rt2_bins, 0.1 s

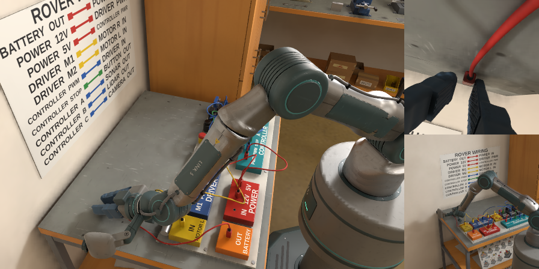R 753 290 23, 86 -8 -50, 9 100 0, 20. Base. Camera 391 710 726, 16 -75 -65, -97 -25 5

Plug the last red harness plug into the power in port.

0 128 128 127 128 128 128 199 128 128 128
